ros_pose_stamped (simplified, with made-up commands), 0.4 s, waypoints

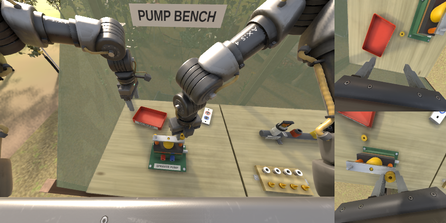R 358 -64 211, 0 0 -100, 30 -95 0, 27. L 520 163 255, 0 0 -100, -100 9 0, 78. Base. Head 0 50. Camera 128 1 649, 64 0 -77, 0 -100 0
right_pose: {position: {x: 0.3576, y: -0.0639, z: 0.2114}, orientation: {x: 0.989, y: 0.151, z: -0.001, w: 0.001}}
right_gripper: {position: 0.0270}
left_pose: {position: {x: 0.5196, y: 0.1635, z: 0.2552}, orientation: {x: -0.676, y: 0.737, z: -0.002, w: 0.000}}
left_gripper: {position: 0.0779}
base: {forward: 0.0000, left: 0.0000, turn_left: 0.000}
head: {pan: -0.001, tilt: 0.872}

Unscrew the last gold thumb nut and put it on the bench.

right_pose: {position: {x: 0.3598, y: -0.0789, z: 0.2445}, orientation: {x: 0.995, y: 0.100, z: 0.000, w: 0.001}}
right_gripper: {position: 0.0000}
left_pose: {position: {x: 0.4631, y: 0.1109, z: 0.2486}, orientation: {x: -0.676, y: 0.737, z: -0.002, w: 0.000}}
base: {forward: 0.0002, left: 0.0000, turn_left: 0.001}
